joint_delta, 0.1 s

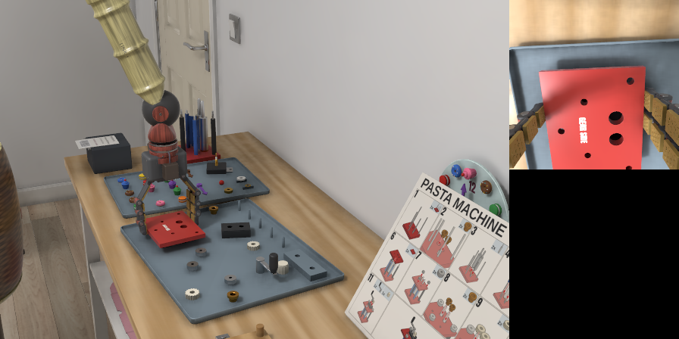R joints 30 23 44 91 0 22 68, 469 -255 29, 0 0 -100, 99 -14 0, 108. Torso joints 311. Base. Camera -209 -1566 745, 54 76 -37, 81 -58 -1

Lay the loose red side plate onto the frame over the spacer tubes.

R499492497505501507500491 B500500500
